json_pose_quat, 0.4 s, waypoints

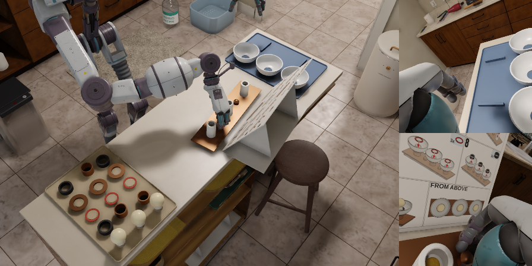R 759 159 43, -1 2 -100, 92 -39 -1, 18, tips 20 39 153, 34 76 154, 9 79 154. L 382 614 193, 0 0 -100, -70 -71 0, 119, tips 22 14 152, 34 -130 153, 9 -130 155. Camera 1558 -551 1267, -50 38 -78, 60 80 0
{"right": {"position": [0.759, 0.159, 0.043], "rotation": [0.009, -0.832, -0.554, -0.002], "gripper": 0.018, "thumb": [0.020, 0.039, 0.153], "index": [0.034, 0.076, 0.154], "middle": [0.009, 0.079, 0.154]}, "left": {"position": [0.382, 0.614, 0.193], "rotation": [0.001, 0.925, -0.380, 0.003], "gripper": 0.119, "thumb": [0.022, 0.014, 0.152], "index": [0.034, -0.130, 0.153], "middle": [0.009, -0.130, 0.155]}}

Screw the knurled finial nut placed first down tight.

{"right": {"position": [0.758, 0.158, 0.044], "rotation": [0.001, -0.834, -0.552, 0.001], "gripper": 0.021, "thumb": [0.021, 0.038, 0.153], "index": [0.034, 0.077, 0.154], "middle": [0.009, 0.081, 0.154]}, "left": {"position": [0.382, 0.612, 0.194], "index": [0.033, -0.130, 0.153]}}
